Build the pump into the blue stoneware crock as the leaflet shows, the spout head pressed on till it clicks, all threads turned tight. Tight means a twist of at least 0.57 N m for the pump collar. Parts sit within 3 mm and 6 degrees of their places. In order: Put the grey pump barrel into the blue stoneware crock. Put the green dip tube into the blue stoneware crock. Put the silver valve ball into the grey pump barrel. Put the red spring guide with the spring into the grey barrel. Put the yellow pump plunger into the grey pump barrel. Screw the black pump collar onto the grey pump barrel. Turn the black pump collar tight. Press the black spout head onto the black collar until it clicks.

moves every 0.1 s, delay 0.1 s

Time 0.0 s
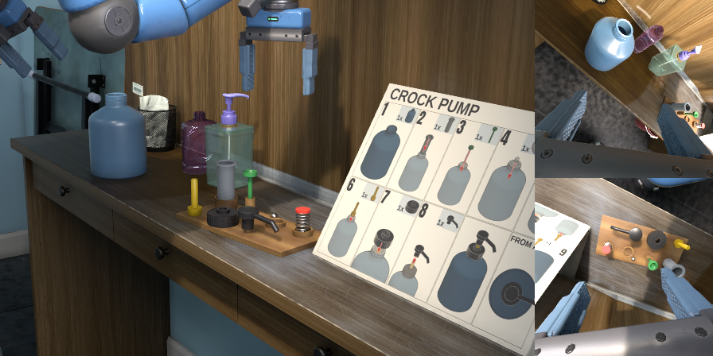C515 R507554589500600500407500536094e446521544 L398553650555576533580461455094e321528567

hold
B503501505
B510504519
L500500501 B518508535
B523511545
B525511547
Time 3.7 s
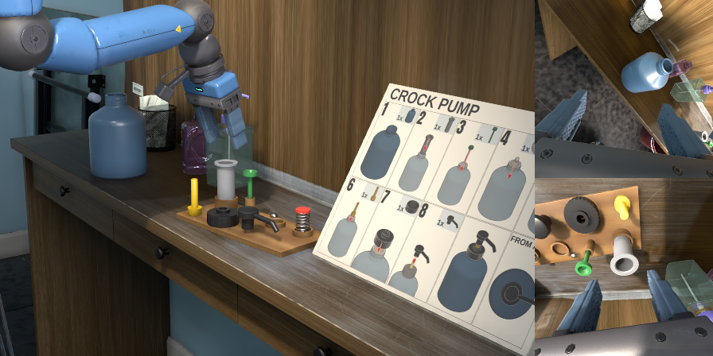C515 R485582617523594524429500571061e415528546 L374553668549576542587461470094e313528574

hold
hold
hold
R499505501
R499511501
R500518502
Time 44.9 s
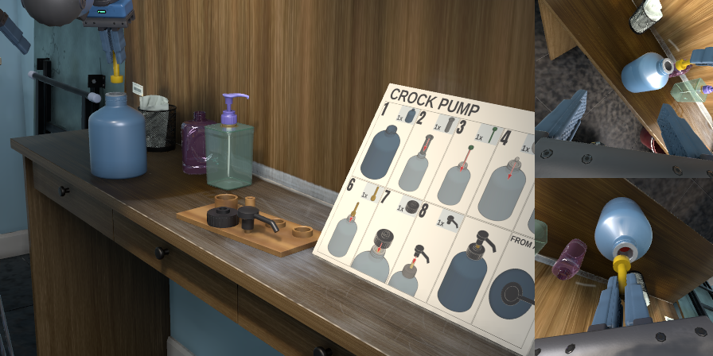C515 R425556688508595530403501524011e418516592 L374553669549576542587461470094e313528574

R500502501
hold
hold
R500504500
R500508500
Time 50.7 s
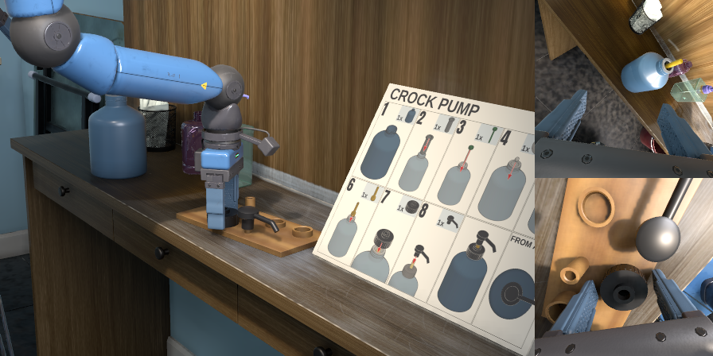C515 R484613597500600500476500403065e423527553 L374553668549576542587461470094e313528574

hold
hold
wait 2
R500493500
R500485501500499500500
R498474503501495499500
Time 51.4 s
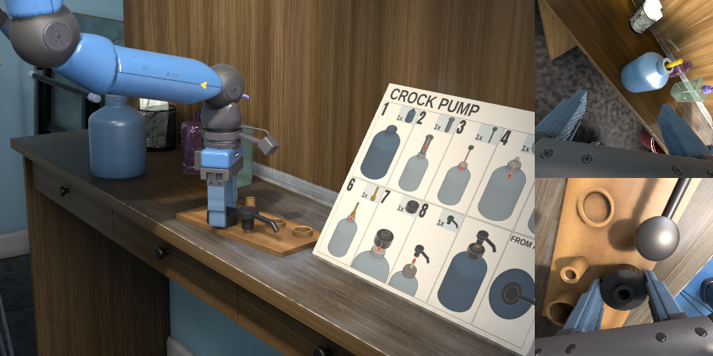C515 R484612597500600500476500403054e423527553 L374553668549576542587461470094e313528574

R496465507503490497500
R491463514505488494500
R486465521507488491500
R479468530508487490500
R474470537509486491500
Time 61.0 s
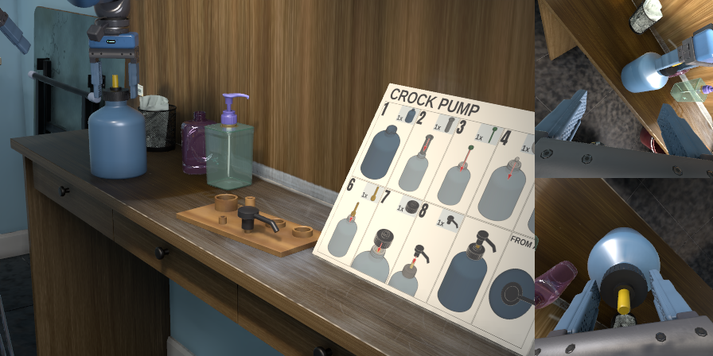C515 R424575688500600500400500497066e420504609 L374553668549576542587461470094e313528574

R500500500500453500500
R500499500500460500500
R500499500500469500477
R500500500500482499500
R500501499
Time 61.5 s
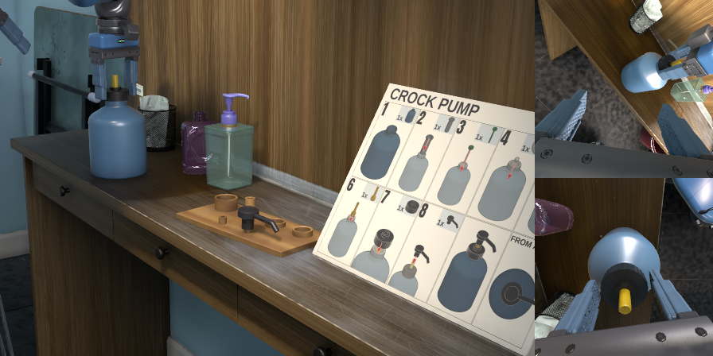C515 R424575688499600500429500430066e420504609 L374553668549576542587461470094e313528574

hold
R500500500
hold
hold
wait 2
R500500500500513500500
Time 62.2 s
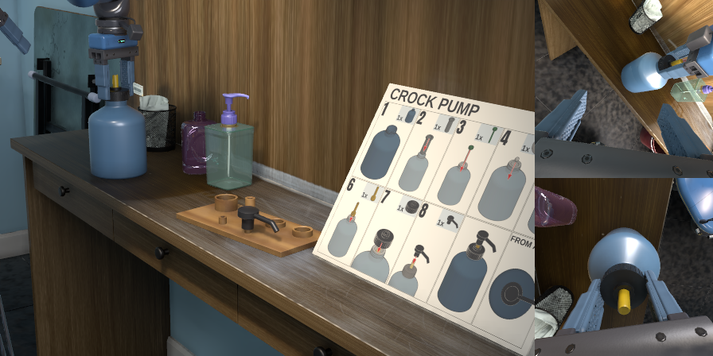C515 R424575688500600500437500423054e420504609 L374553668549576542587461470094e313528574

R500500500500526500500
R500501500500537500500
R500501500500545500500
R500502500500549500500
R500502500500549500500
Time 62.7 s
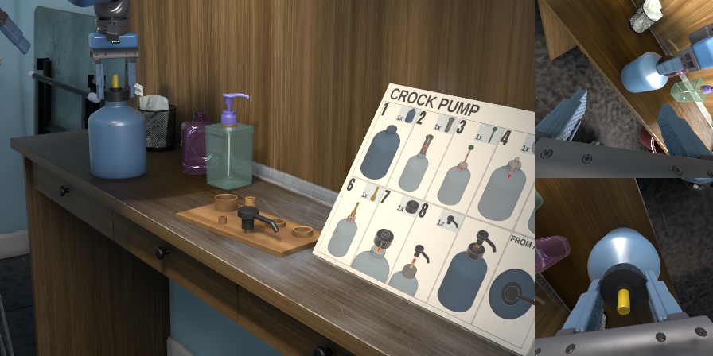C515 R424575688500600500403500475054e420504609 L374552668549576542587461470094e313528574

R500502500501549500500
R500502500500549500500
R500502500500549500500
R500502500500549500500
R500502500500549500500
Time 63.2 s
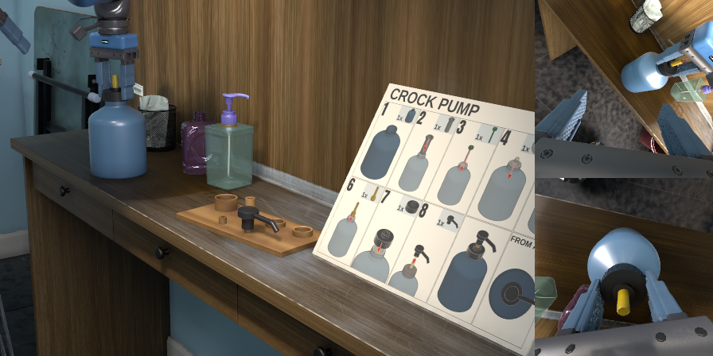C515 R424575688500600500422500563054e420504609 L374552668549576542587461470094e313528574

R500502500500549500500
R500502500500549500500
R500502500500550500500
R500502500500550500500
R500502500500549500500
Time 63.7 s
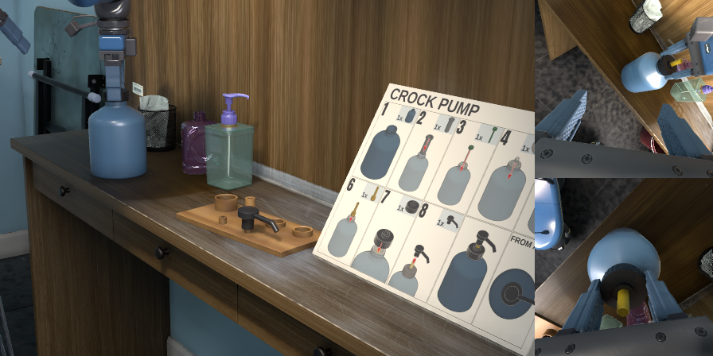C515 R424575688500600500505500600054e420504609 L374552668549576542587461470094e313528574

R500502500500549500500
R500502500500549500500
R500501500500549500500
R500501500500548500500
R500501500500541500500
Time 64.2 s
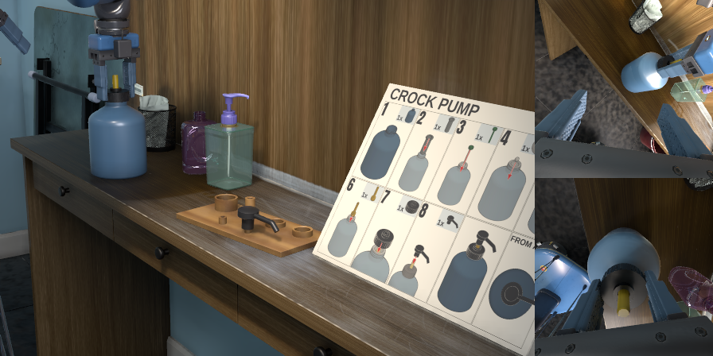C515 R424575688500600500583500556054e420504609 L374553668549576542587461470094e313528574

R500501500500531500512
R500500500500517500500
R500500500500506500500
hold
hold
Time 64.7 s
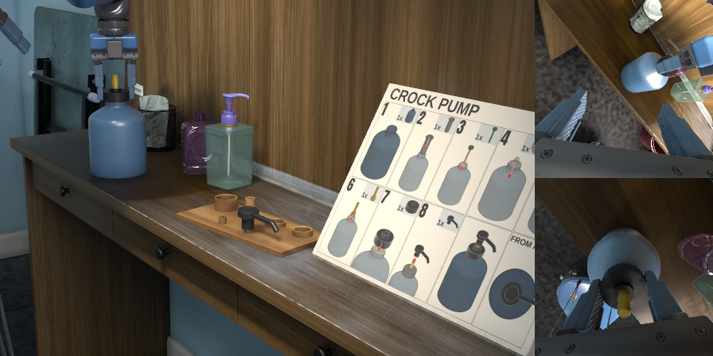C515 R424575688500600500598500520054e420504609 L374553668549576542587461470094e313528574

hold
hold
hold
R500500500500498500500
R500499500500487500500
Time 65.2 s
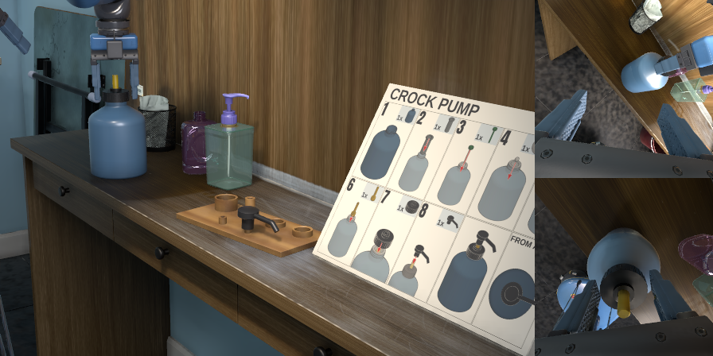C515 R424576688500600500598500521066e420504609 L374553668549576542587461470094e313528574

R500499500500475500500
R500499500500463500500
R500499500500455500500
R500499500500452500500
R500500500500451500500
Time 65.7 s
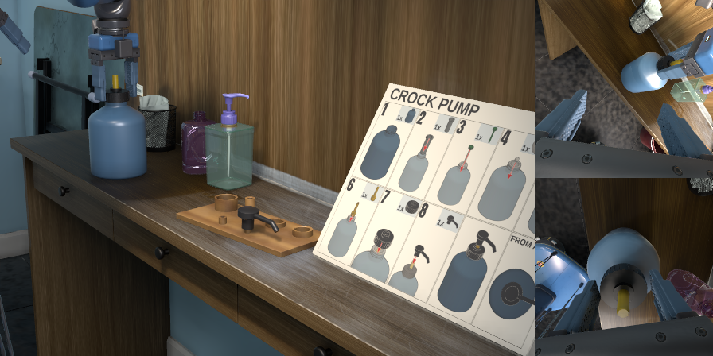C515 R424575688500600500567500574066e420504609 L374553668549576542587461470094e313528574

R500500500500451500500
R500500500500451500500
R500499500500451500500
R500499499500451500500
R500500499500451500500
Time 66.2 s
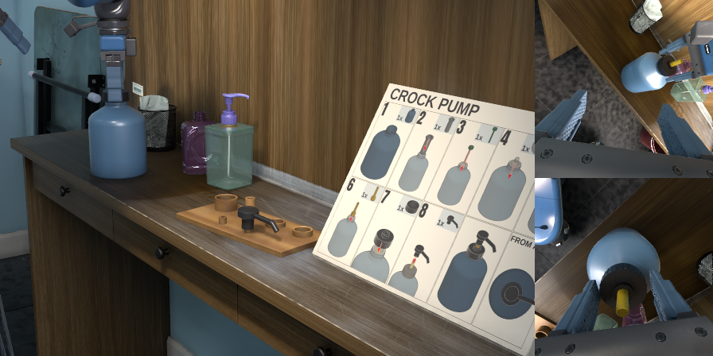C515 R424575688500600500480500598066e420504609 L374553668549576542587461470094e313528574

R500500500500451500500
R500500500500451500500
R500500500500451500500
R500500500500451500500
R500499500500452500500
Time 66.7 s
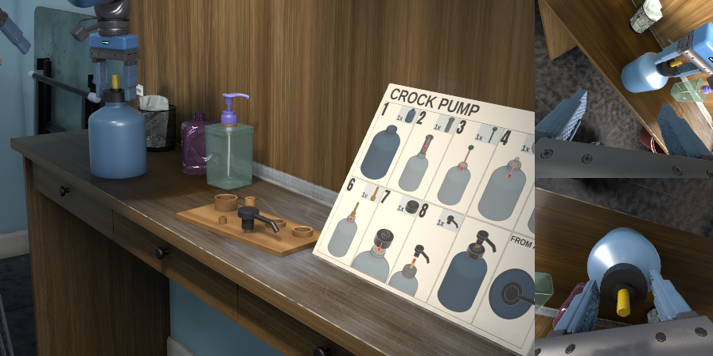C515 R424575688500600500409500542066e420504609 L374553668549576542587461470094e313528574

R500499500500452500500
R500500499500451500500
R500500499500451500500
R500500500500452500500
R500499500500459500500
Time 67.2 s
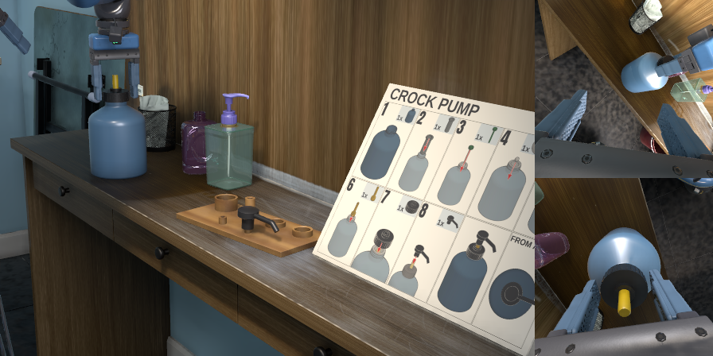C515 R424575688500600500408500461066e420504609 L374553668549576542587461470094e313528574

R500499500500469500477
R500500500500483500500
R500501500
hold
hold
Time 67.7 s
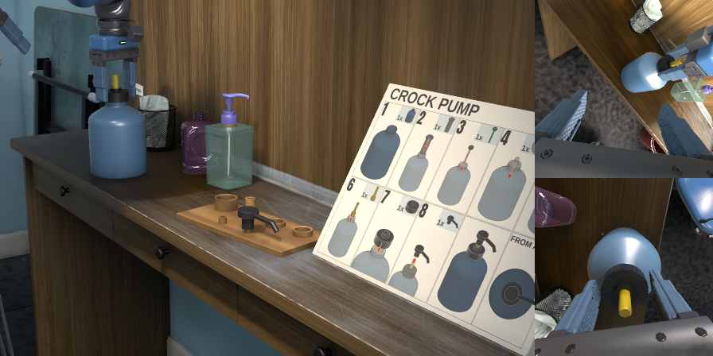C515 R424576688500600500436500423059e420504609 L374553668549576542587461470094e313528574

hold
hold
hold
R500501500500513500500
R500503499500527500500
R500504498500539500500
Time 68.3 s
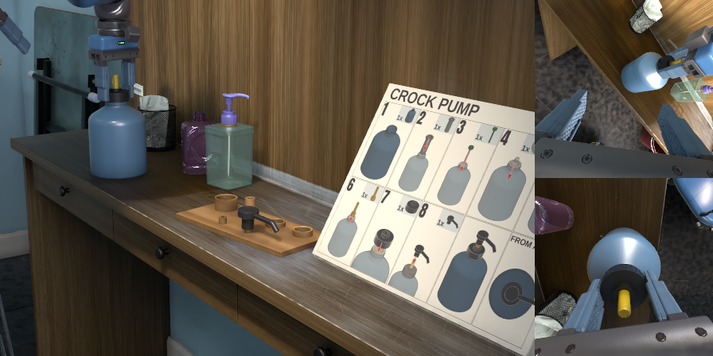C515 R424576688500600500427500432054e420504609 L374552668549576542587461470094e313528574

R500506498500548500500
R500507498500552500500
R500509497500552499500
R500510497500552499500
R500511496500552500500
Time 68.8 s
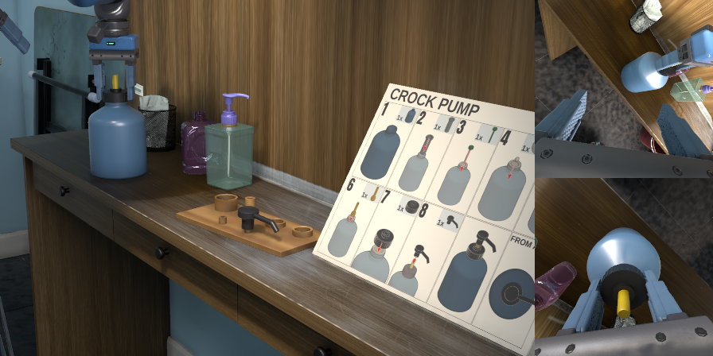C515 R424576688500600500401500516054e420504609 L374552668549576542587461470094e313528574

R500513496500552500500
R500514496499552500500
R500516495499552500500
R500517495499553500500
R500518494499552501500
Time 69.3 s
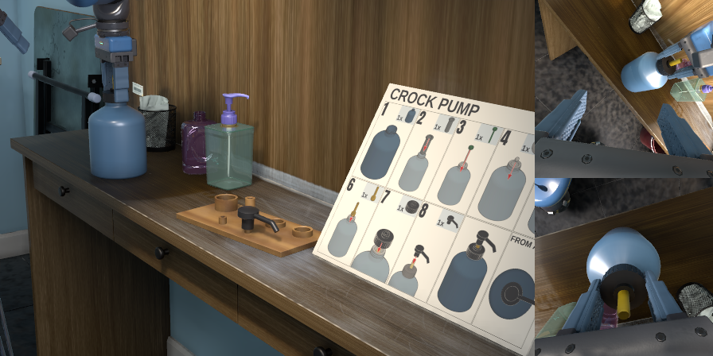C515 R424576688501600501459499591054e420504609 L374552668549576542587461469094e313528574

R500519494499552501500
R500520494499552501500
R500520494499551501500
R500520494499544501500
R500520494499535501500
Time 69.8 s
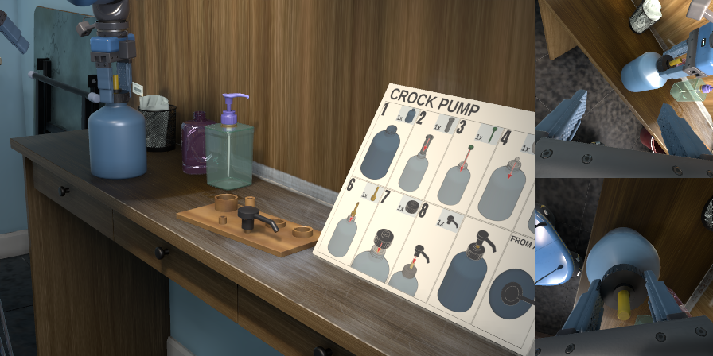C515 R424576688501600501551499586054e420503610 L374552668549576542587461469094e313528574

R500519494499526501500
R499518494499520500500
R499517495499514500500
R500517496499511500500
hold
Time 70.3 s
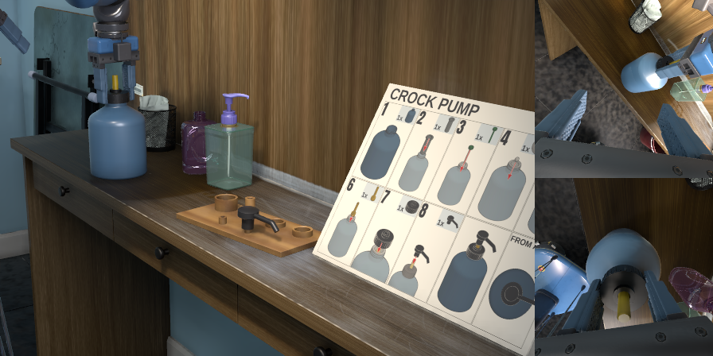C515 R424577687500600501578499563053e420504609 L374552668549576542587461469094e313528574

R500517496499505500500
hold
hold
R500517497499507501500
R500518497499511501500
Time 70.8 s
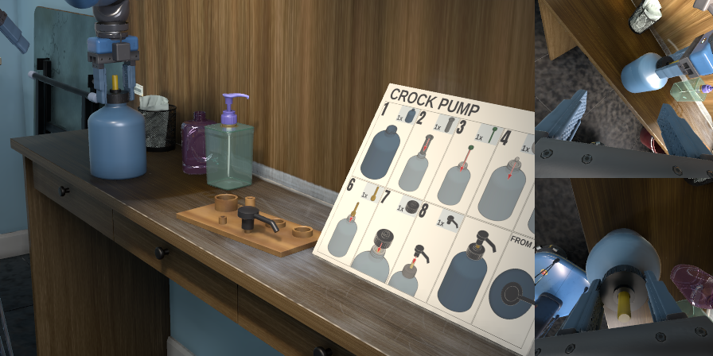C515 R424577687500600501581499559053e420504609 L374552668549576542587461469094e313528574

R500518496499511500500
R500518496498509500500
R500518496498507500500
R501518496498506500500
hold
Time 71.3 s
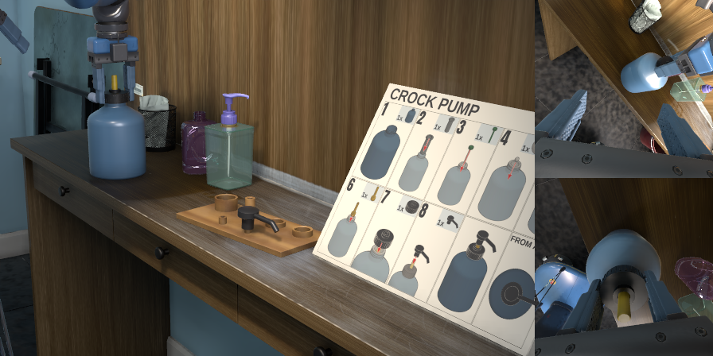C515 R424577687500600501588499548053e420504609 L374552668549576542587461469094e313528574

R501518496498503500500
hold
hold
R501518496498507500500
R501518496498511500500
R501518495498512500500
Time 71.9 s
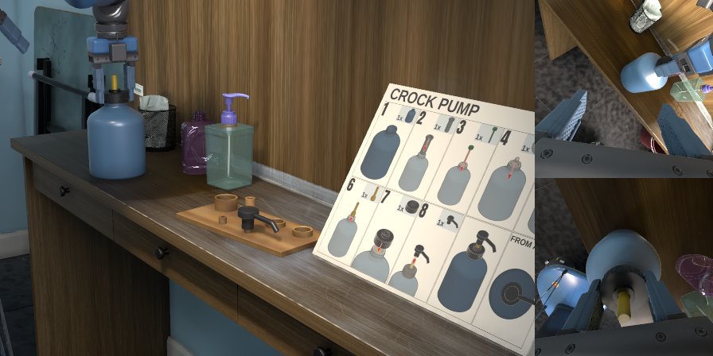C515 R424577687500600501590499543053e420504609 L374552668549576542587461469094e313528574

R501519495498510500500
R501519495498508500500
R501519495498507500500
hold
hold
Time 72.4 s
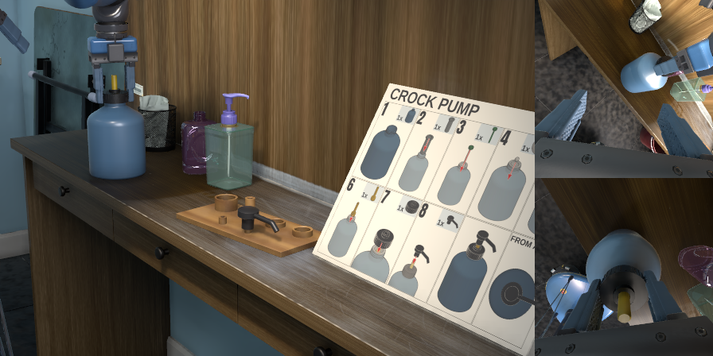C515 R424577687500600501594499533053e420504609 L374552668549576542587461469094e313528574

R501521495
R501524494
R501525493498506500500
R501527493498509500500
R501527493498510501500
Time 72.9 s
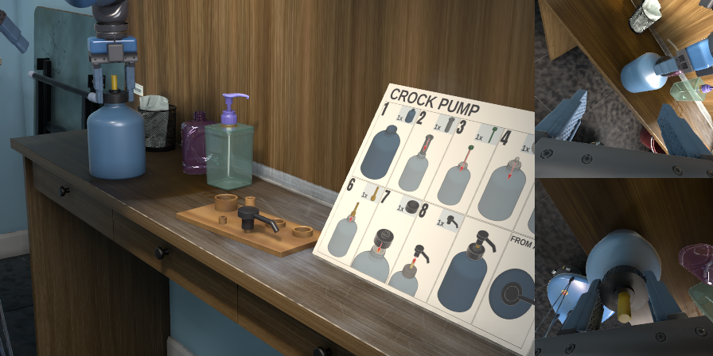C515 R424577687500600502595499530054e420504609 L374552667549576542587461469094e313528574

R501527493498510501500
R501526493498509500500
R501526493497507500500
hold
hold
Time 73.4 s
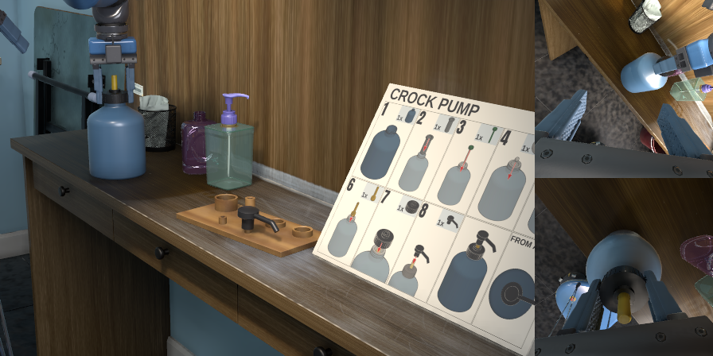C515 R424577687500600503598499521053e420504609 L374552667549576542587461469094e313528574

R501518495497502500500
R500511496497501500500
R500504498497500500500
R500499499497498500500
R500498499498486500500
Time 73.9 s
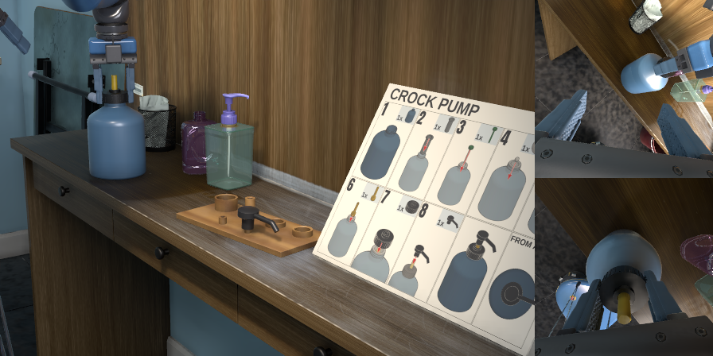C515 R424577687500600501598500521053e419506607 L374553668549576542587461470094e313528574

R499498499498475500514
R498498498499481500500
R499498498499493500500
hold
hold
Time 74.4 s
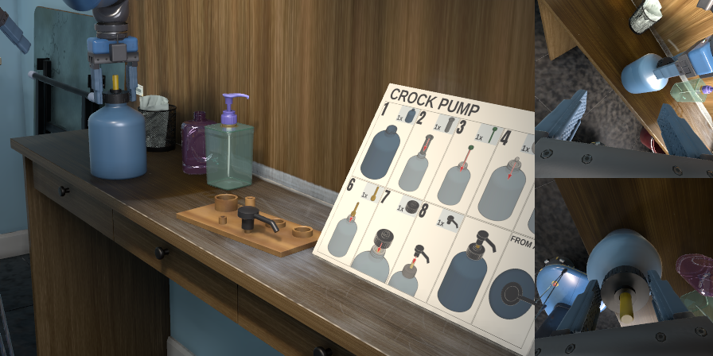C515 R424577687500600501589499545067e419505608 L374552668549576542587461470094e313528574

hold
hold
hold
R500500499
hold
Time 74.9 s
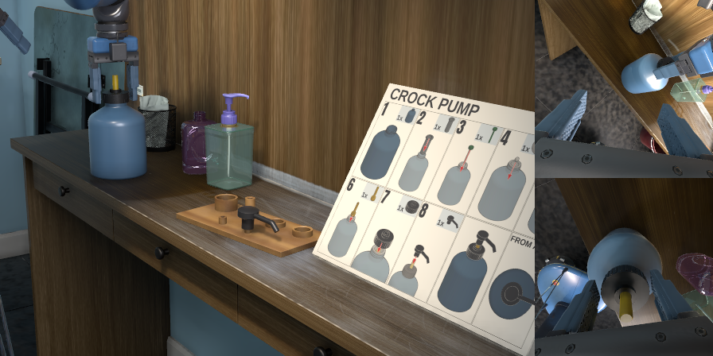C515 R424577687500600500589500545067e419505608 L374552668549576542587461470094e313528574

hold
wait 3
R500501500
hold
hold
hold
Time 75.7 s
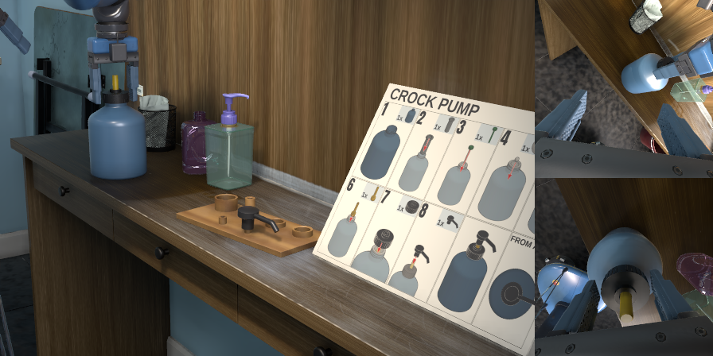C515 R424577687500600500589500545067e419505608 L374552668549576542587461470094e313528574

R500493500
R500486500
R501479498500499500500
R503476495
R508481488501498499500
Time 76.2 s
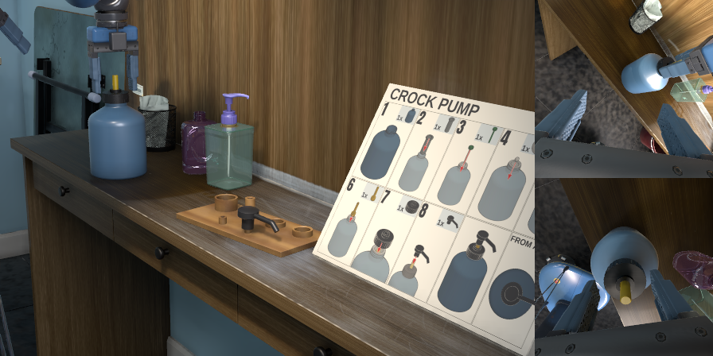C515 R424570687500600500589500546067e419506607 L374553668549576542587461470094e313528574

R515490480503497499500
R523500471507496498500
R528506463511495496487
R531509459512494494500
R532510458512493492500
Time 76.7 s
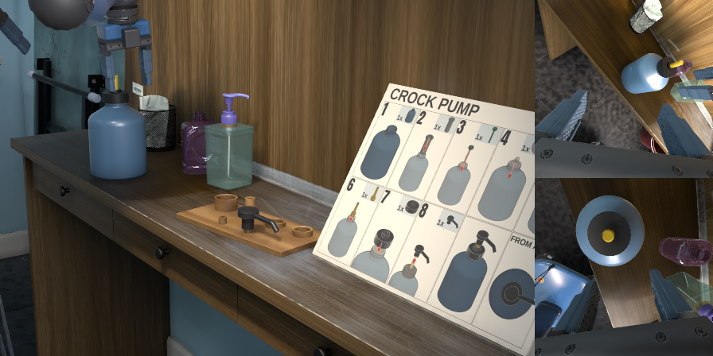C515 R435568672505599513585489551067e421518589 L374553669549576542587461470094e313528574

R532511458507494492500
R532511457502495492500
R532511457499496493500
R532511456496496493500
R533511455495497492500
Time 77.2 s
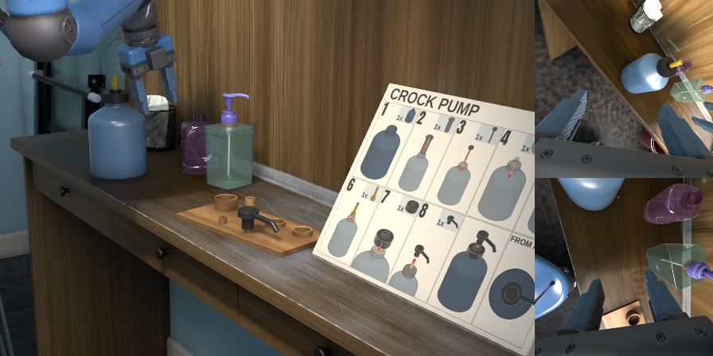C515 R453573648516596522577474558054e420527561 L374552668549576542587461470094e313528574

R532511455494497493500
R532511455494497493500
R532512455493498493500
R531512454492498494500
R531512455490497495500
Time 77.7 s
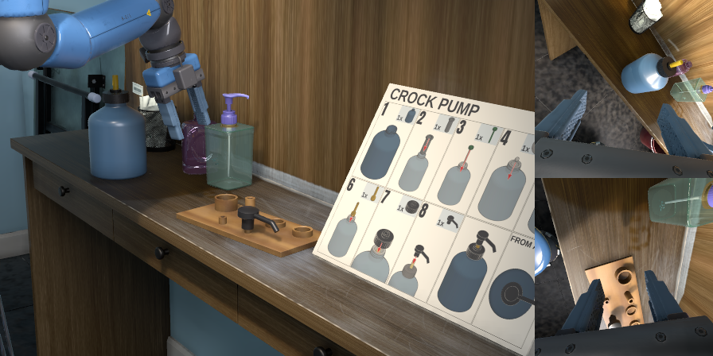C515 R470580623527595512570472566054e416528547 L374552668549576542587461470094e313528574

R530513455488496499500
R530514454486496502500
R529516454486496505500
R527518456487495506500
R524519463490495505500
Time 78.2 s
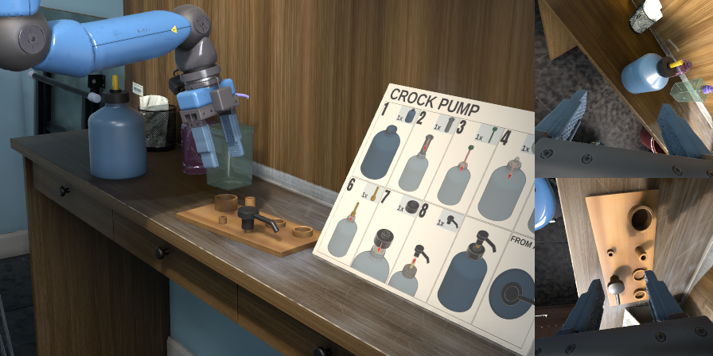C515 R486588597524597492564490576054e414528546 L374553668549576542587461470094e313528574

R520520470494496503500
R514517480497498501500
R508512489498499500500
R504506495
hold
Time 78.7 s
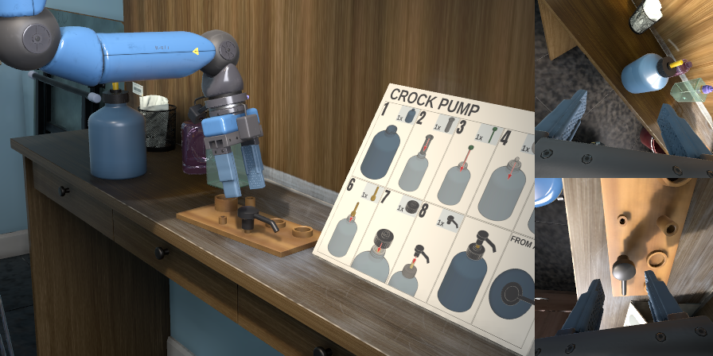C515 R494597585521597485560499580054e417528548 L374552668549576542587461470094e313528574

hold
hold
hold
R501506500500499500500
R501513500
R502519500
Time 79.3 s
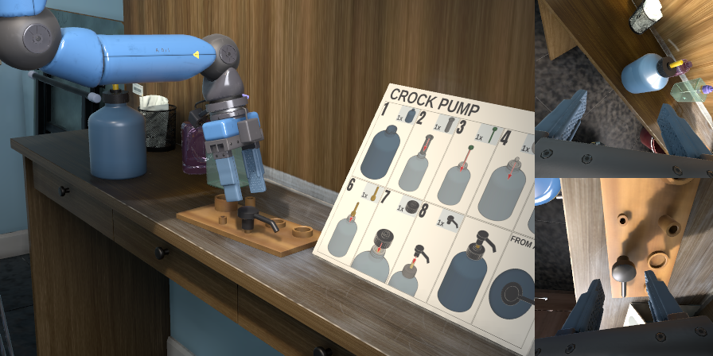C515 R495599585521597485560499580054e417528549 L374553668549576542587461470094e313528574

R503523499
R503519499
R501513499501500500470
R500506499
R500502500
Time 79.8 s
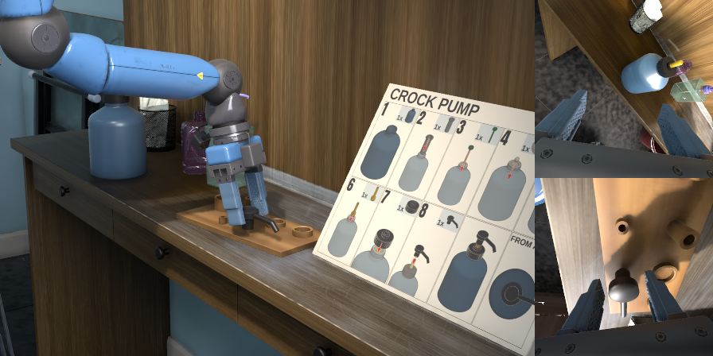C515 R496608585521597486560499580054e420528550 L374553668549576542587461470094e313528574

hold
hold
hold
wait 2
R500493500
R500486500
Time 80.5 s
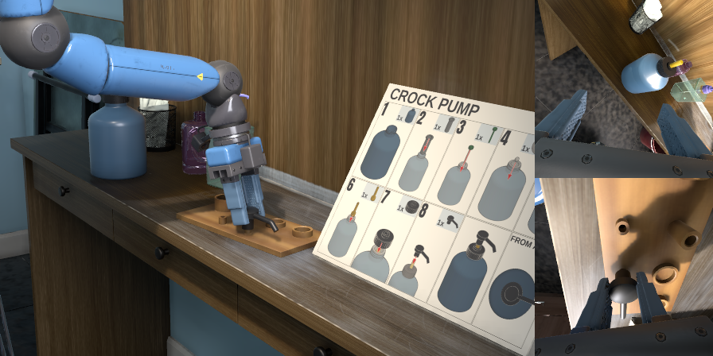C515 R496608584521597486560499580034e420528550 L374553668549576542587461470094e313528574

R498477503500497499500
R495471508500493499500
R488470519500489498500
R481472530501486496500
R475475537503485495500
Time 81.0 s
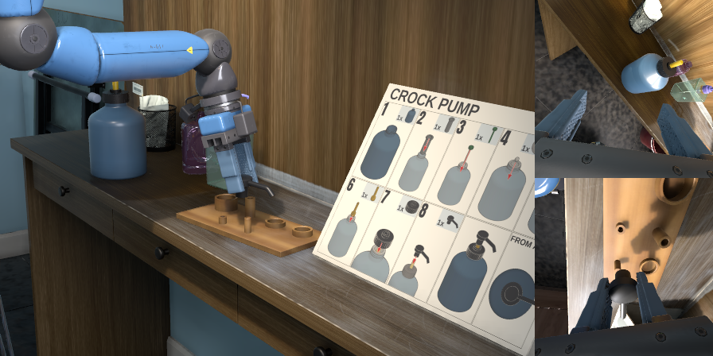C515 R493596589525596488551497586034e416528548 L374553668549576542587461470094e313528574

R473477541504484495500
R472478543503484496500
R472480543502483497500
R471481543501483499500
R470481544500483500500
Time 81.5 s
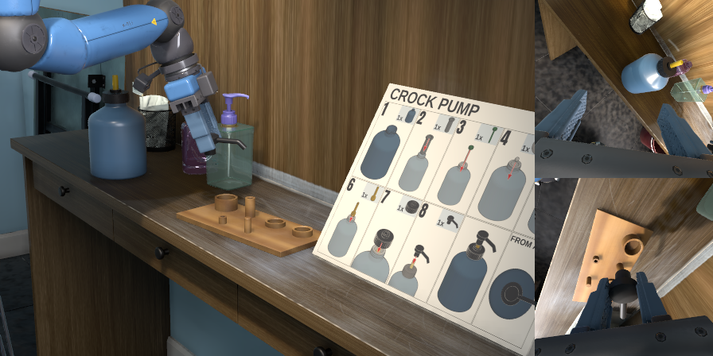C515 R477582613535594503519490598034e414528544 L374553668549576542587461470094e313528574

R470481544500483500500
R470481544500483500500
R470481544499484500500
R470481543499484500500
R470481542499483500500
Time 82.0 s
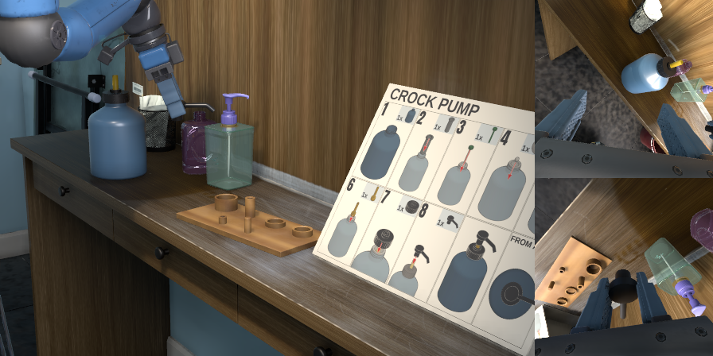C515 R460571638533593512488491599034e418528553 L374553668549576542587461470094e313528574

R470481542499483500500
R470480542498483500500
R470479542498483500500
R469480542497483500500
R469481541496484500500
